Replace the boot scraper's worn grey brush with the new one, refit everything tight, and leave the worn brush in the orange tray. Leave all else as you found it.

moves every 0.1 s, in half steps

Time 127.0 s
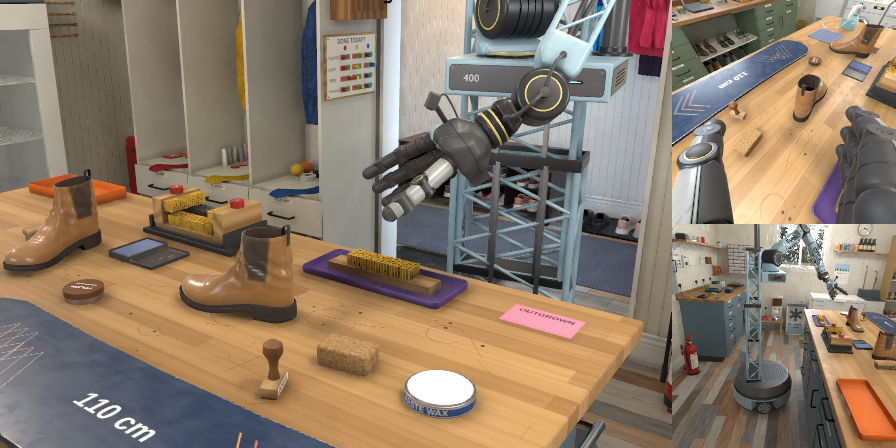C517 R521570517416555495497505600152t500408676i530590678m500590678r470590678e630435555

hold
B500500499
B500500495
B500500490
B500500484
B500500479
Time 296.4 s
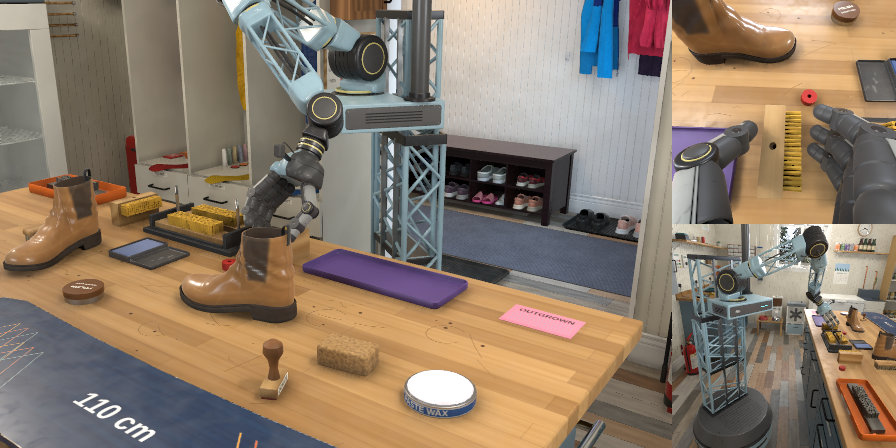C517 R466611599460576449422501562071t500452676i530546678m500546678r470546678e437481700

R500526500
R500520500
R500516500
hold
hold
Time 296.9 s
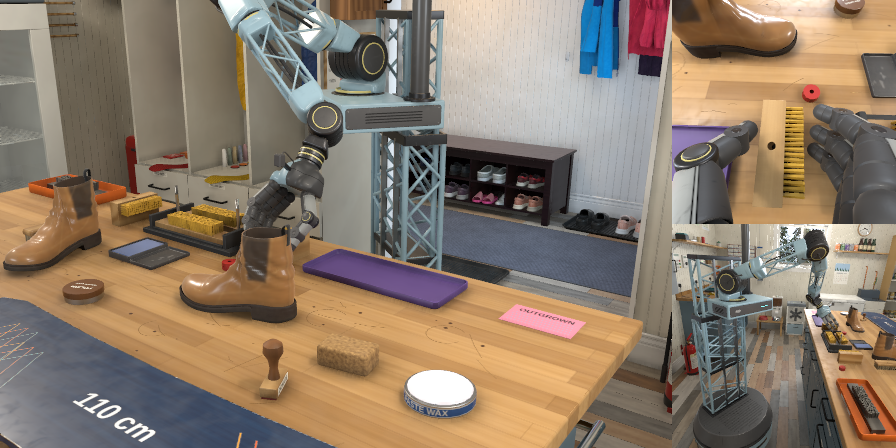C517 R466615599460576449422501562071t500452676i530546678m500546678r470546678e437485698

hold
Rt500502500i500498500m500498500r500498500
Rt500505500i500495500m500495500r500495500
hold
Rt500505500i500495500m500495500r500495500
Rt500505500i500495500m500495500r500495500
Rt500505500i500495500m500495500r500495500
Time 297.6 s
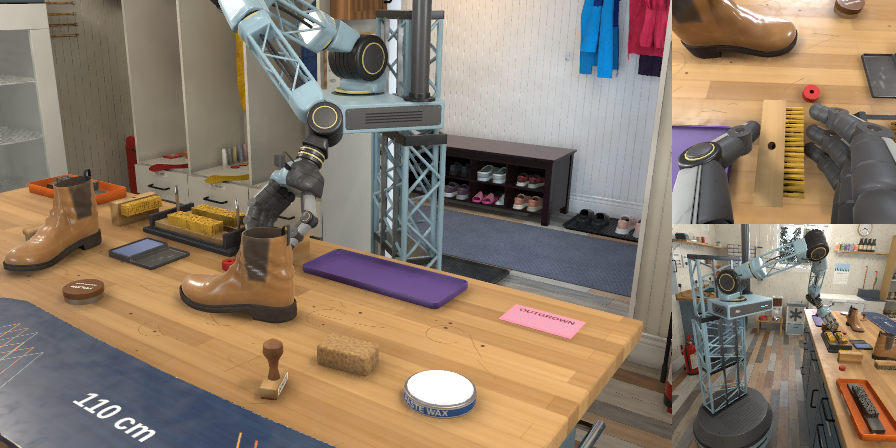C517 R466615599460576449422501562060t500457676i530540678m500540678r470540678e437485698

Rt500505500i500495500m500495500r500495500
Rt500499500i500495500m500495500r500495500
Ri500495500m500499500r500499500
Ri500495500m500501500
Ri500495500r500501500
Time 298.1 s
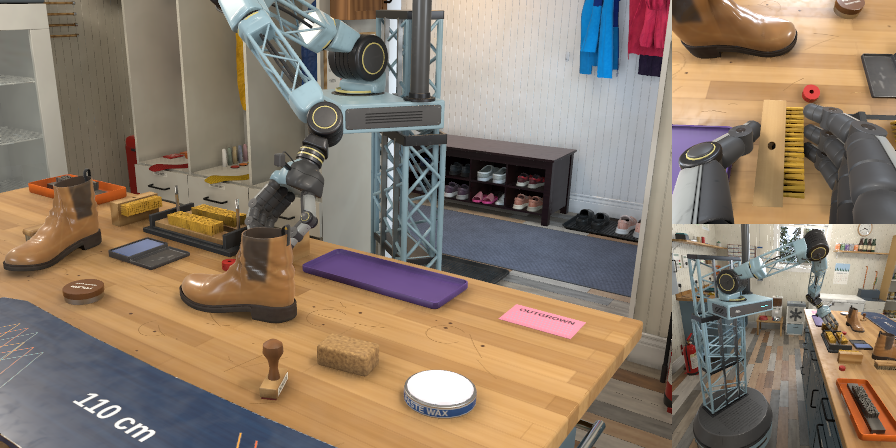C517 R466615599460576449422501562056t500457676i530533678m500537678r470537678e437485698

Ri500495500
Ri500496500
Ri500496500
Ri500496500
Ri500495500
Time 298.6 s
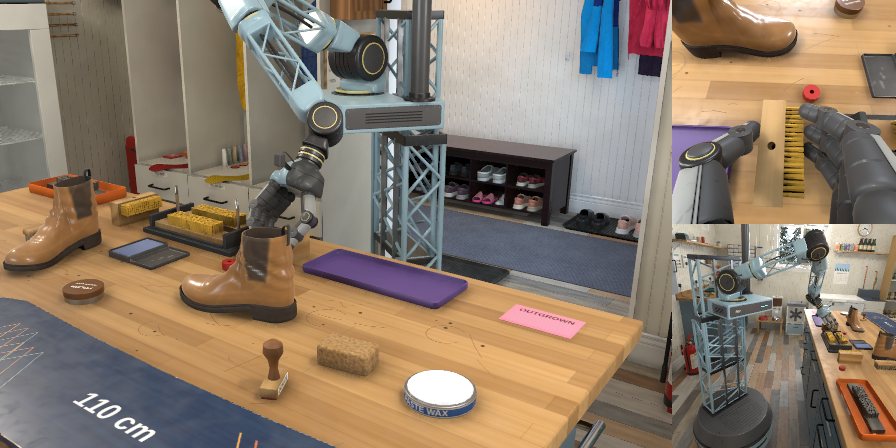C517 R466615599460576449422501562057t500457676i530527678m500538678r470537678e437485698

Rt500504499i500499500m500498500r500498500
Rt500511498i500497499m500495499r500495499
Rt500516497i500495498m500492499r500492499
Rt500515497i500493498
R500496503t500515497i500490497m500492498r500491498
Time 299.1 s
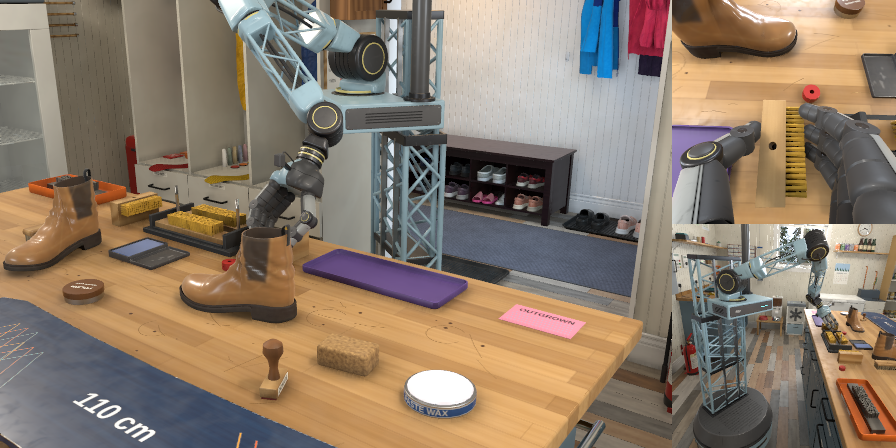C517 R466615599460576449422501562052t500460676i530528678m500536678r470536678e437485698

R499478504
R496456504
R485438513e497452536
R473432524e493444550
R459428539e489436566
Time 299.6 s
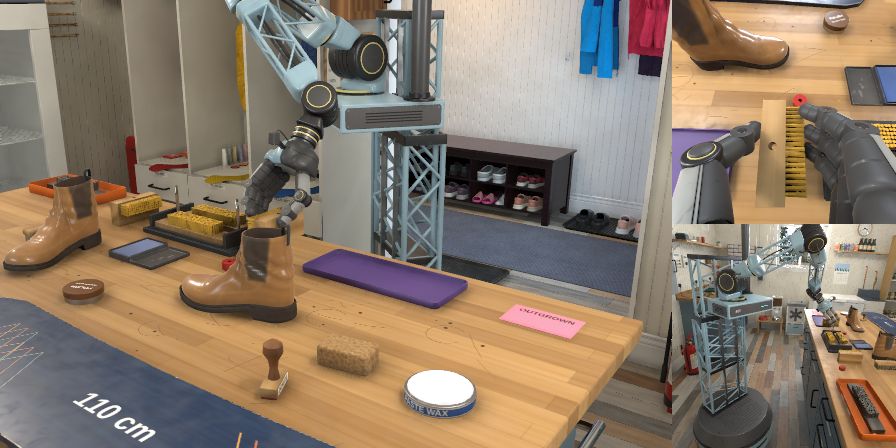C517 R463604602460576449422501562052t500460676i530528678m500535678r470536678e436476705

R450428549501498501500
R442430555
R438438557
R436442558501500501500
R436446561
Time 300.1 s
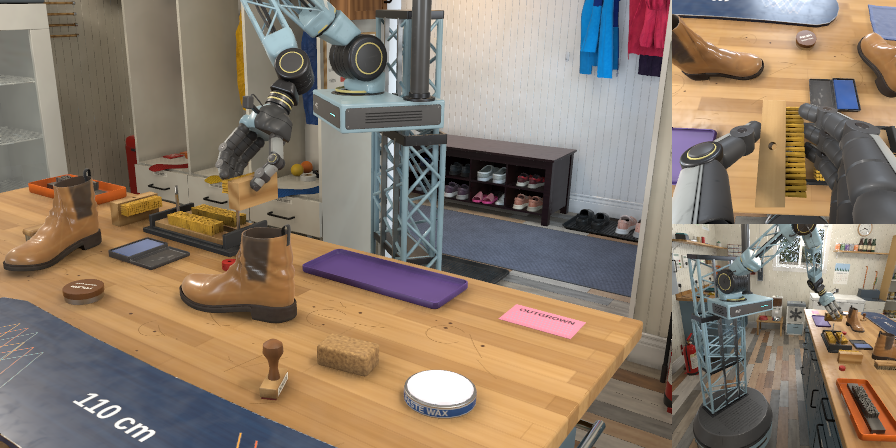C517 R448587616460576449421500562052t500460676i530528678m500535678r470536678e435458726

R438456557
R443474551
R466502531501500501500
R486524512e479520505
R499524501e480524495
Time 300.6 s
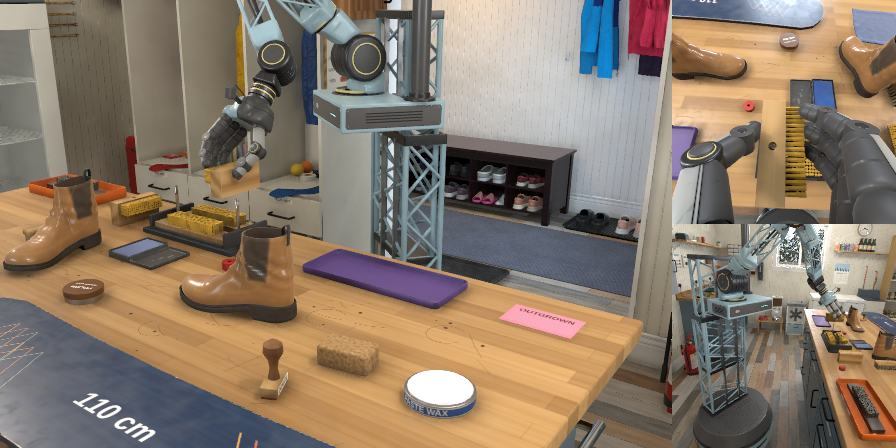C517 R437585626459576450421498561052t500460676i530528678m500535678r470536678e434452739

R499510501500500500500e491510498
Re500498500
hold
R500502500
R501504499500502497500
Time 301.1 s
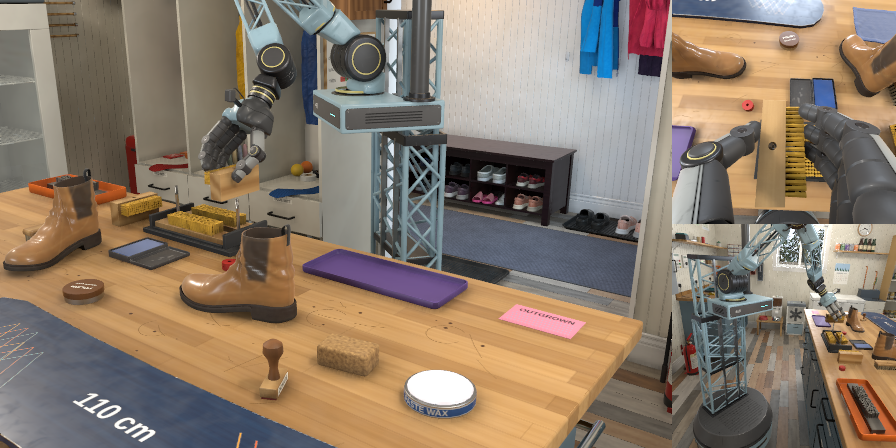C517 R437585626459576450421499561052t500460676i530528678m500535678r470536678e432453739

R501506499500506497500
R501508499
R501510499
R501510501
R499510501
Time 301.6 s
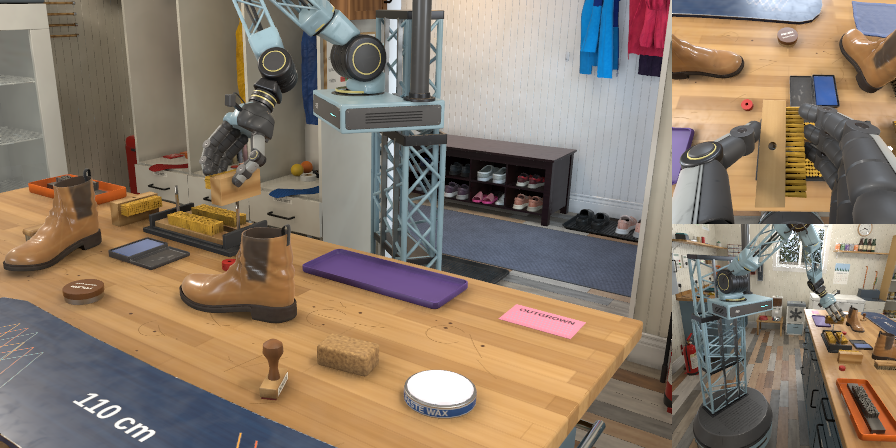C517 R438588626459577450423499563052t500460676i530528678m500535678r470536678e431456737

R500510500
R500510500
R501510501i500489496m500493499
R501510501
R501510501
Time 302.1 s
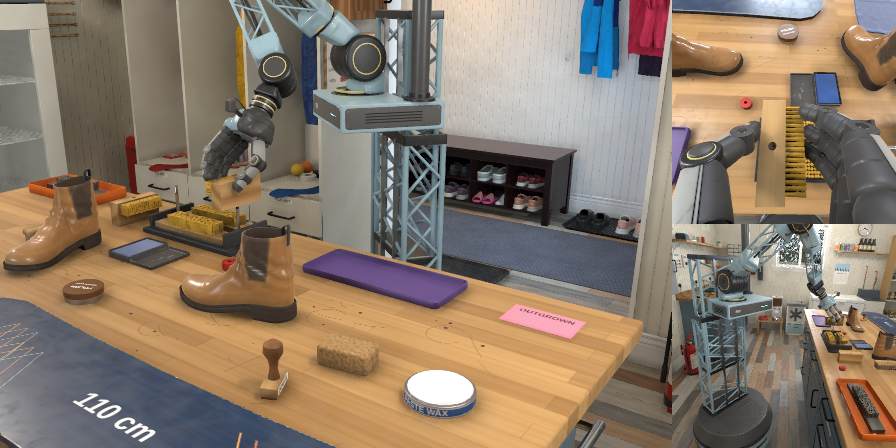C517 R438591626459577451423499563052t500460676i530528678m500535678r470536678e430458735

R500510500
R500510500
R499510501
R500510503
R501510501
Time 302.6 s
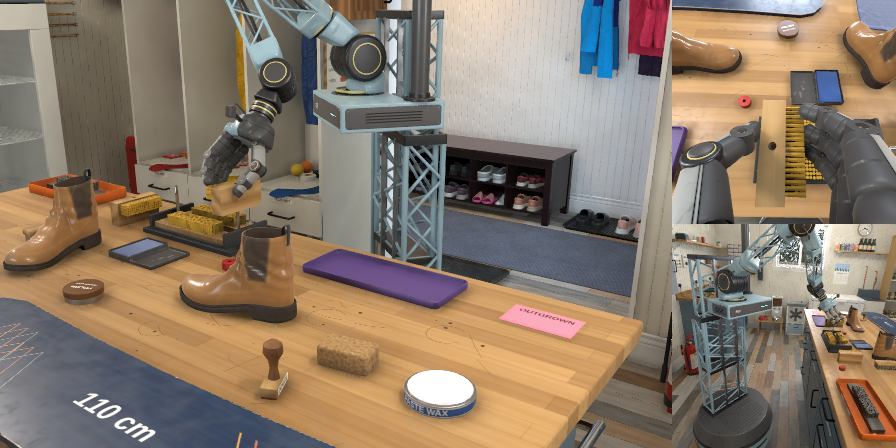C517 R438594626459577450423499563052t500460676i530528678m500535678r470536678e428460734

R500512500
R500512500
R499510501
R500508503
R501510501
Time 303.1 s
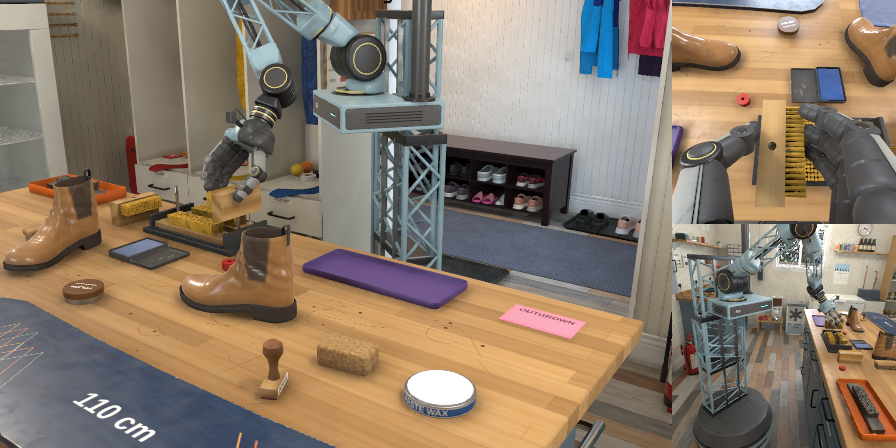C517 R438597626459577450423499563052t500460676i530528678m500535678r470536678e427463733

R500510500
R500510500
R499510501
R500510503
R499510501
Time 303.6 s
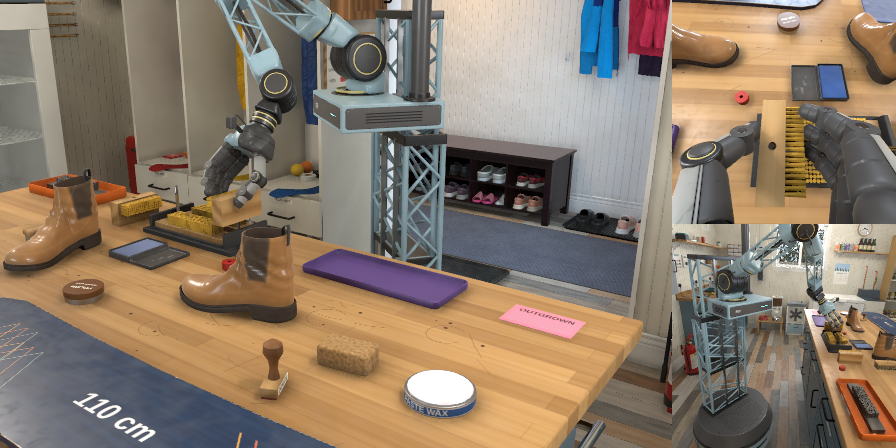C517 R438600626459577450423500563052t500460676i530528678m500535678r470536678e426465731

R499510501
R499510501
R500512503
R500512503
R500512500
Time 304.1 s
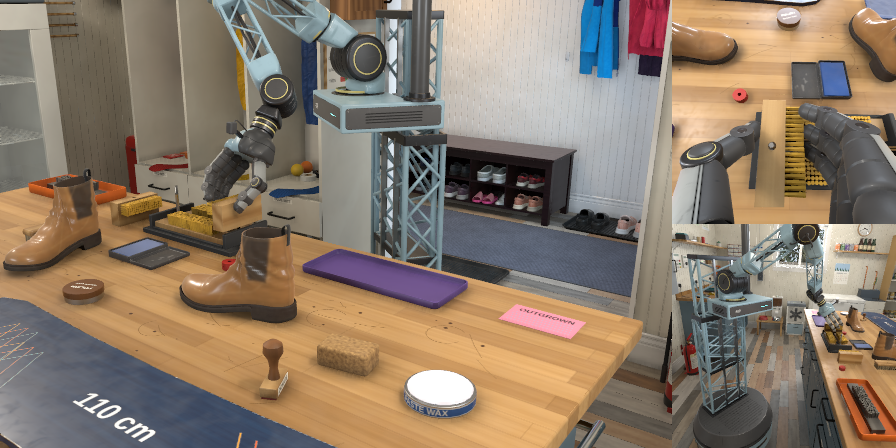C517 R437603626459577450423500563052t500460676i530527678m500535678r470535678e424468730

R500510500
R499510501
R500510503
R500512503
R499512501
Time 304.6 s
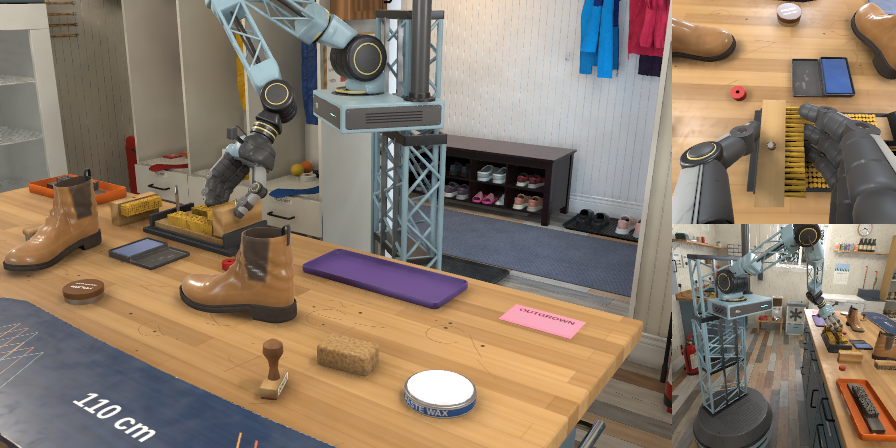C517 R437606626459577450423499563052t500460676i530527678m500535678r470535678e423470729

R499510501
R499508501
hold
R500498500
hold
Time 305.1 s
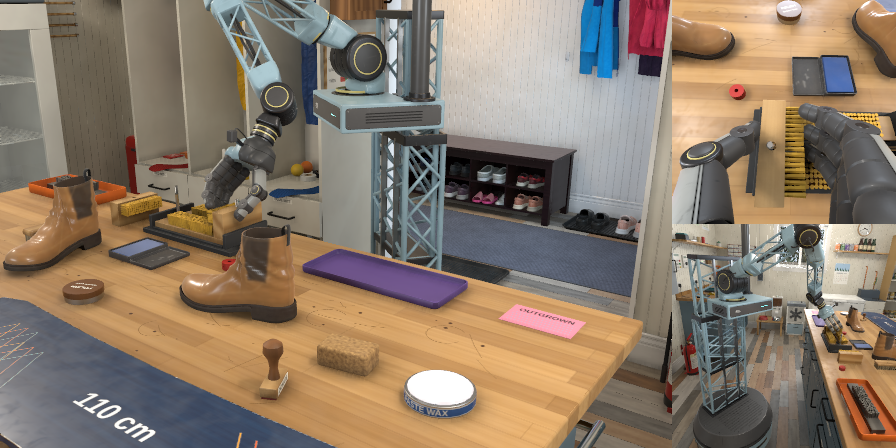C517 R437607626459577451423499563052t500460676i530527678m500535678r470535678e423472728

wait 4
R500500503t500512498i500491497m500494499r500494499
Rt500505499i500496499m500498500r500498500
Rt500499500i500501500m500501500r500501500
hold
Ri500502500m500501500r500501500
Rt500499500i500502500m500501500r500501500
Rt500498500i500503500m500503500r500503500
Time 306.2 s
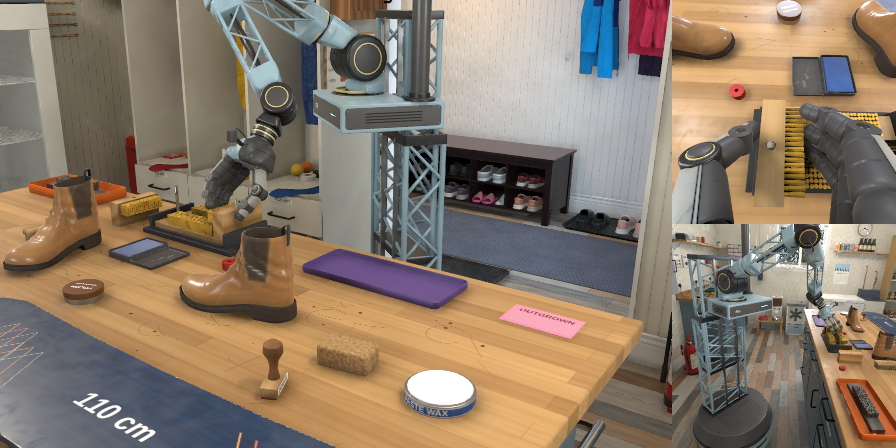C517 R437607626459577451423499563056t500458676i530529678m500537678r470537678e423472728

Rt500494500i500508500m500506500r500506500
Rt500489500i500514500m500509500r500509500
Rt500492500i500515500
R500498500t500497500
Rt500501500m500502500
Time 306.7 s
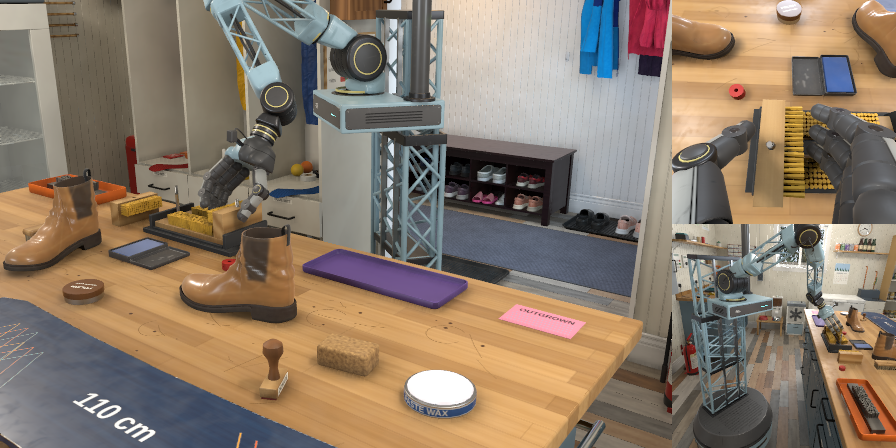C517 R437607626459577451423499563073t500449676i530545678m500545678r470546678e423472728

Rt500502500
Rt500502500
R500496500
R500480500
R500458500
R501442501
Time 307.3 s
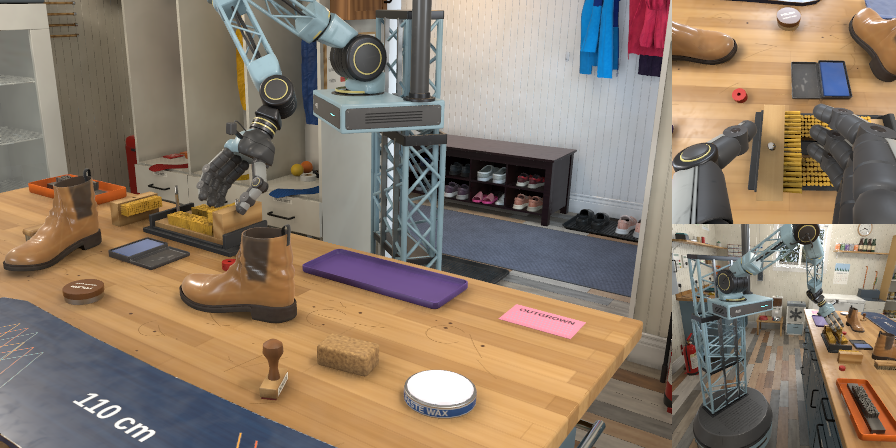C517 R437602626459576450423499563072t500451676i530546678m500546678r470546678e424468730

R499438501
R485442511
R469448523499500499500
R442462540
R425476550499498499500e490476580
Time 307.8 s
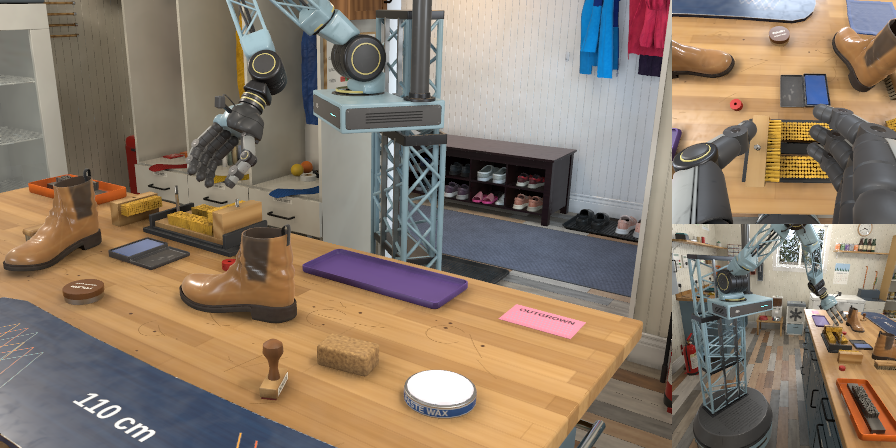C517 R429589632459576450423500563072t500451676i530546678m500546678r470546678e430455741

R415486558498498496500e484482586
R412490561e487484583
R412490561499500499500
R414494559499500499500
R414500559499500499500
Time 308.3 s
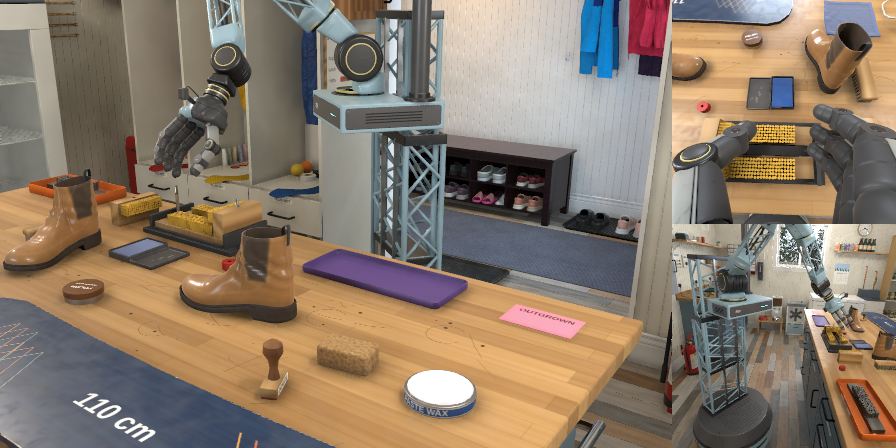C517 R407586647461577449422503563072t500451676i530546678m500546678r470546678e427451761

R412504561497500497500
R414510559
R414516559499498499500
R416524556499498499500
R419530556
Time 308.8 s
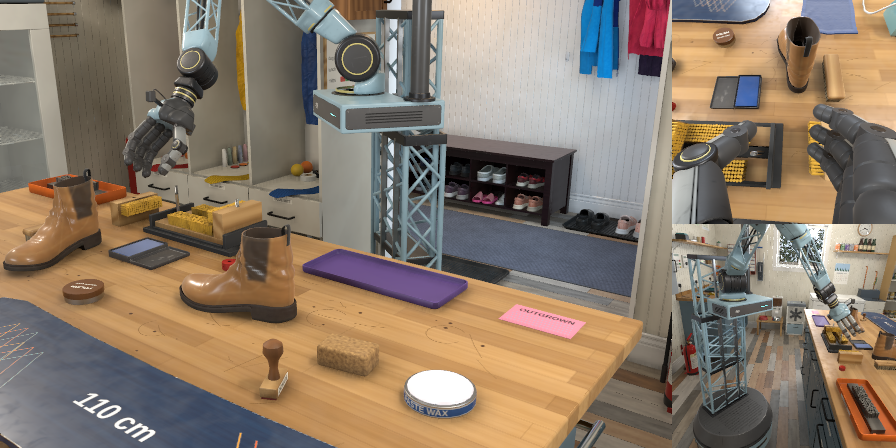C517 R385591663464577447421505562072t500451676i530546678m500546678r470546678e423453777

R421538555499500499500
R427540550497500497500
R442534540
R460524529
R479512514
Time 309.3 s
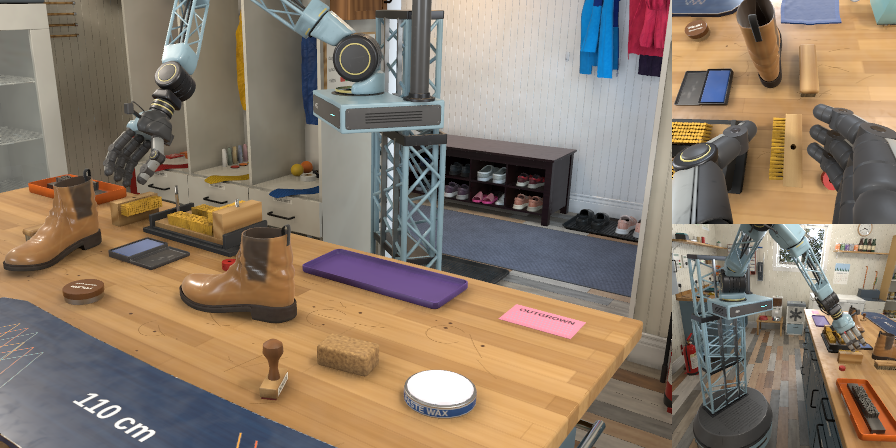C517 R370599673465576446421507561072t500451676i530546678m500546678r470546678e416462787

hold
hold
hold
R501518499
R500540500
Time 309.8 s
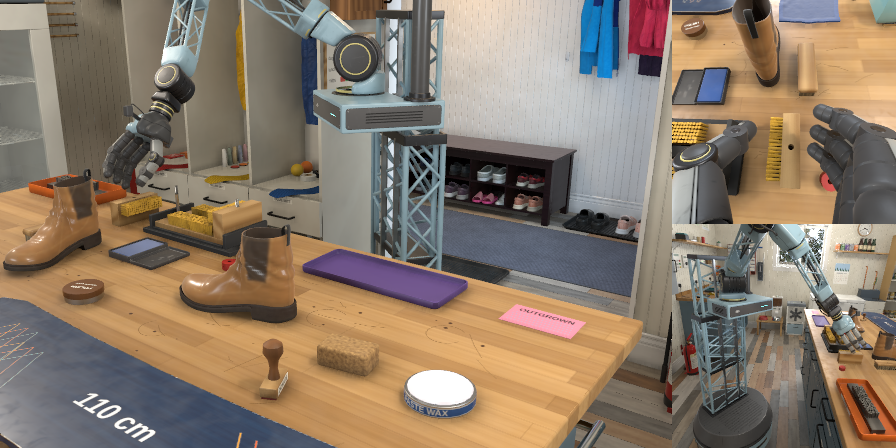C517 R370602673465576446421507561072t500451676i530546678m500546678r470546678e415464788

R499552499e461562519
R499552499e463564517
R500546500e469554513
R499538501e476542508
R499522501500502500500e486526506
